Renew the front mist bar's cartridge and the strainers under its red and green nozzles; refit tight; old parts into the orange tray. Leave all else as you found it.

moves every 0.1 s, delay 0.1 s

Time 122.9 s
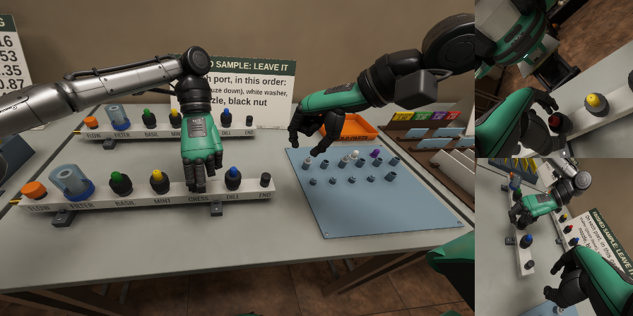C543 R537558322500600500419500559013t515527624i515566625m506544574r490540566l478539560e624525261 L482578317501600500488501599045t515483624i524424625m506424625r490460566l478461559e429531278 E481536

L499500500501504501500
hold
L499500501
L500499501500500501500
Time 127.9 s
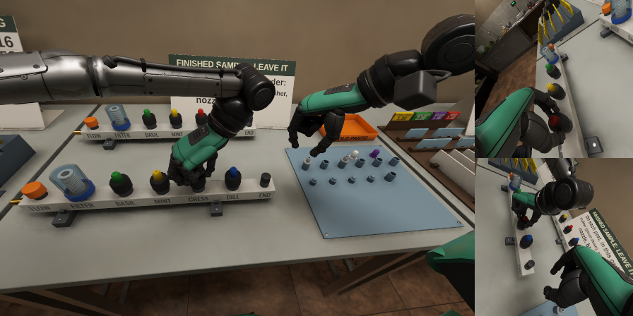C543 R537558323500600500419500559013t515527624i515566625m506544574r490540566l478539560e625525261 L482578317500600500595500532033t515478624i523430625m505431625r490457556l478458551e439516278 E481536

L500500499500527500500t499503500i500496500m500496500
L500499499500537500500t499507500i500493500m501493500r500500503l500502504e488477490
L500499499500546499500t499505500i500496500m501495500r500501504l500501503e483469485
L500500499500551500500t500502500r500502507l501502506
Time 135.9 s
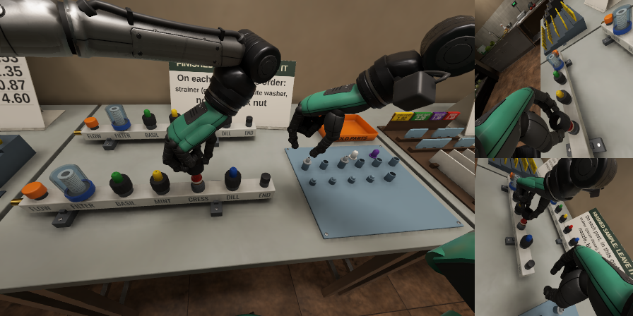C543 R537558323500600500419500559013t515527624i515566625m506544574r490540566l478539560e624526261 L482567317500600500595500531029t515475624i523430625m506432624r490457556l478458551e440506275 E481536

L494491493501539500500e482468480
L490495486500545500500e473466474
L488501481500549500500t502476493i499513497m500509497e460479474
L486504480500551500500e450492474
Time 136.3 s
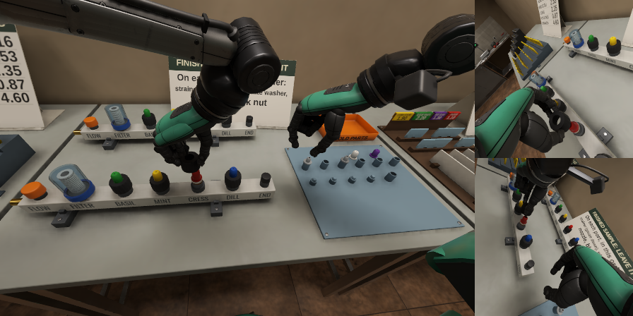C543 R537558323500600500419500559013t515527624i515566625m506544574r490540566l478539560e624525261 L479563314500600500597500477029t515475624i523430625m506432624r490457556l478458551e432495267 E481536

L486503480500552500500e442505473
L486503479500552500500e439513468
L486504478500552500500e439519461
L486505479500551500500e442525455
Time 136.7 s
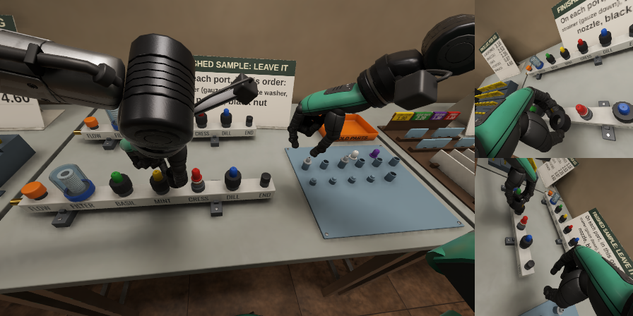C543 R537558323500600500419499559013t515527624i515566625m506544574r490540566l478539560e625525261 L473565306500600501554500416028t514474624i524429625m506432624r490457556l478458551e409496255 E481536

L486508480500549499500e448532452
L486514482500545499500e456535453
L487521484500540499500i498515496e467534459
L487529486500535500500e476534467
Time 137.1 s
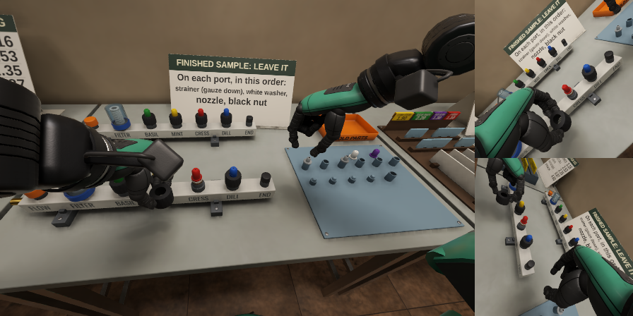C543 R537558323500600501419499559013t515527624i515566625m506544574r490540566l478539560e625525261 L467569298500600500484500401028t514474624i524429626m506433624r490457556l478458551e387508235 E481536

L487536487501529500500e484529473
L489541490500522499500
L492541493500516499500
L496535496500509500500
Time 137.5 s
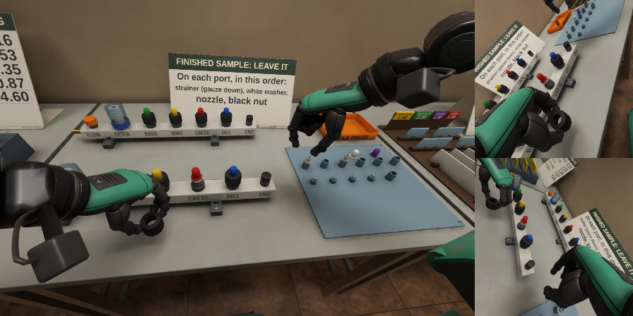C543 R537557322500600500419500559013t515527624i515566625m506544574r490540566l478539560e625525261 L462583292500600500444500417027t514474624i525429625m506433624r490457556l478458551e379520224 E481536

L498527498
L500517499t503482495i497513497m500506498
L500510500t503485496i497511497m500504498
L500504500500500500500
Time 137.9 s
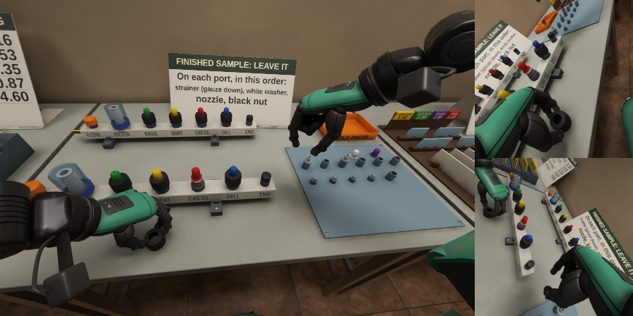C544 R537557322500600501419500559013t515527624i515566625m506544574r490540566l478539560e625525261 L461596291500600500437500422028t514474624i525429626m506433624r490457556l478458551e378526224 E481536

hold
Lt503481495i498513497m501505498
Lt503479494i498514497m501507498
Lt502486497i499509498m500505499
Lt500497500i500502500m500501500
Lt500501500i500499500m499499500
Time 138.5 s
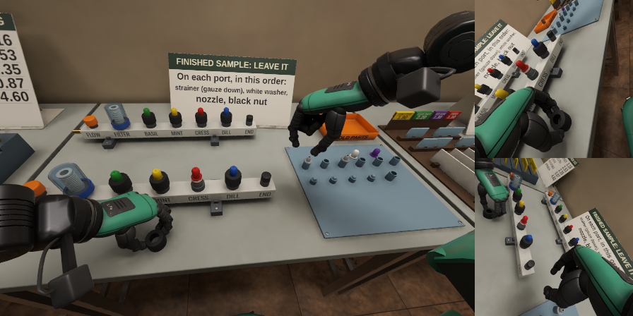C543 R537557322500600500419500559013t515527624i515566625m506544574r490540566l478539560e625525261 L461597291500600500437500422028t515474624i524429625m506433624r490457556l478458551e378526224 E481536

L500501500t500501500i500498500m500498500
Lt500502500i499498500m500497500
Lt500502500i499498500m500497500
Lt500504500i500496500m500496500
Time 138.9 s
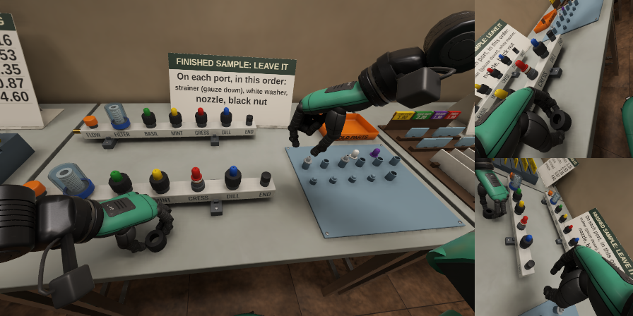C543 R537557322500600500419500559013t515527624i515566625m506544574r490540566l478539560e625525261 L461597291500600500437500422033t514477624i524427625m506431624r490457556l478458551e378527224 E481536

Lt500504500i500497500r500501501l500501501
Li500499500m500497501r500501502l500500503
Lt501502500i500501500m501497501r500502506l500501503
L500497500r500501504l501502506
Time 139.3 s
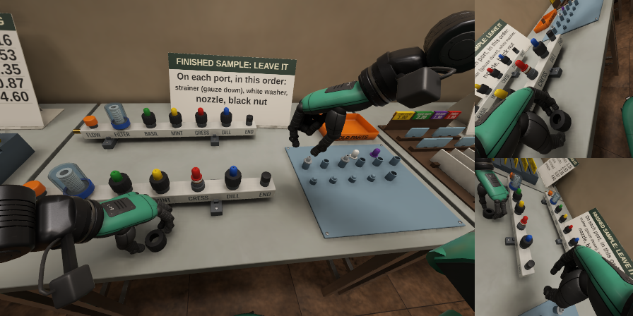C543 R537557322500600501419500559013t515527624i515566625m506544574r490540566l478539560e625525261 L461597291500600500437500422040t514481624i524423625m506427624r490458557l478459552e378527224 E481536

L500490500r500503504
L500485500r500502504l500500503
L500486500l500500502
L501486501
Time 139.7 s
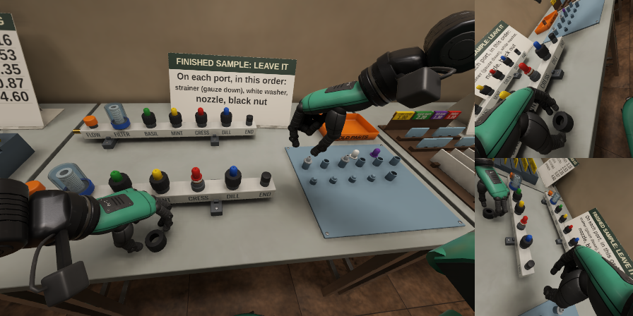C544 R537557322500600500419500559013t515527624i515566625m506544574r490540566l478539560e625525261 L461593291500600500437500422041t515481624i524424625m506425625r490461563l478461558e378525223 E481536

L503481503r500499501e501489501
L505474506r500499501l501500501e504485504
L507465509m500499500r500499501e505481506
L509461512
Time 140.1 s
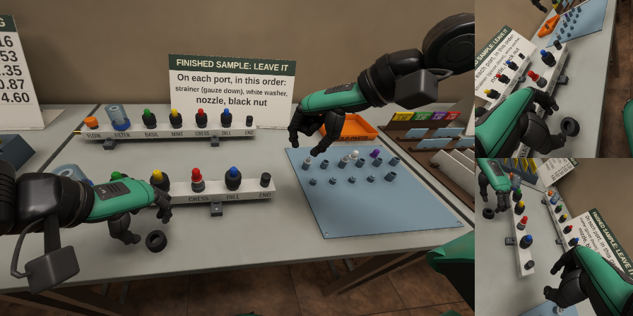C543 R537558323500600501419500559013t515527624i515566625m506544574r490540566l478539560e625526261 L462586293500600500437500422042t515481624i524424625m506425625r490460565l479461559e379522224 E481536

L512462516r500500501
L516467520
L520475524
L522483527
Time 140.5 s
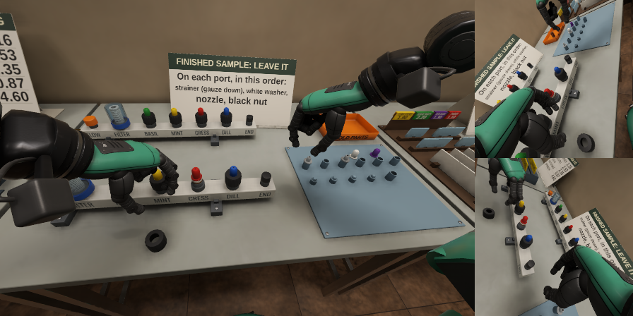C543 R537557322500600501419500559013t515527624i515566625m506544574r490540566l478539560e625525261 L467569299500600500437500422042t515481624i524425625m507424625r490460566l479461560e383513230 E481536

L525490531
L525496531501500500500e523488532
L520502525e520493526
L514506518
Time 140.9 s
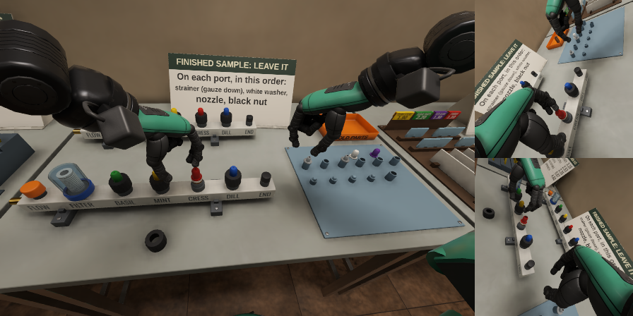C543 R537558322500600501419500559013t515527624i515566625m506544574r490540566l478539560e625525261 L478564312500600499437500423042t515481624i524425625m507424625r490460566l479461560e392508245 E481536

L508511510
L503511504
L500507501
hold
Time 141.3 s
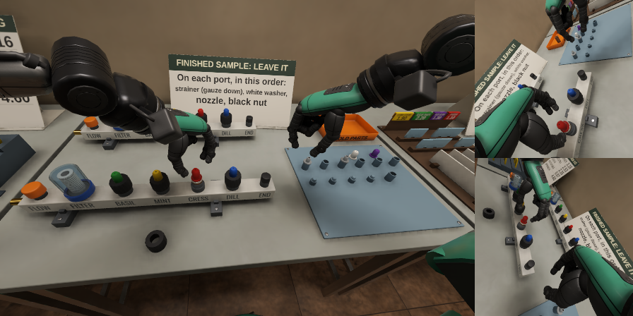C543 R537558323500600500419500559013t515527624i515566625m506544574r490540566l478539560e625525261 L482568317500600500437500422042t515481624i524425625m507424625r490460566l479461560e396509251 E481536

hold
L499507501t500499500i500501500m500501500
L497515503t500495500i500505500m500505500
L497516503
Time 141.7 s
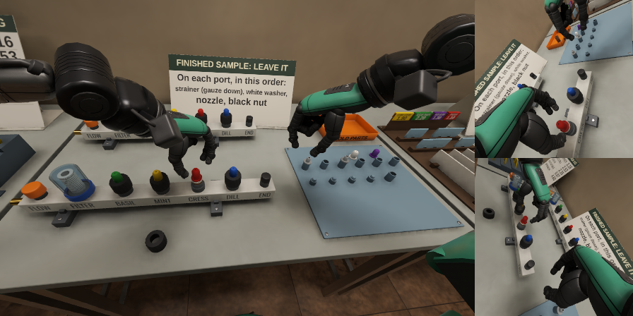C543 R537558323500600501419500559013t515527624i515566625m506544574r490540566l478539560e624526261 L482570318500600500437500422042t515481624i524425625m507424625r490460566l479461560e396510251 E481536

L499513501t500498500i500501500m500501500
L500507500t501490498i499505499m500504499r500499498l500500499
Lt500498500i500502500m500501500r500499500l500501500
Lt500491498i500506499m500505499r500500498l500500498
